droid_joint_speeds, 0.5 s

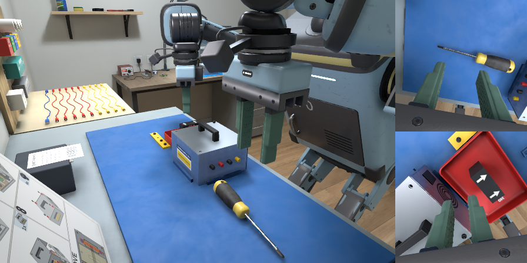R joints 146 37 -103 109 -70 87 97, 467 -150 140, 0 0 -100, -47 -88 0, 19. L joints 142 38 -92 88 -74 101 -129, 544 220 199, 0 0 -100, 0 -100 0, 40. Torso joints 357. Base. Camera 773 461 365, -44 -80 -40, -87 49 -1

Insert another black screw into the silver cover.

[-0.25, 0.08, -0.08, -0.28, -0.24, -0.09, -1.18, 0.83, 0.00, 0.00, 0.00, 0.00, 0.00, 0.00, 0.00, 0.63, 0.000, 0.000, 0.000, 0.000]
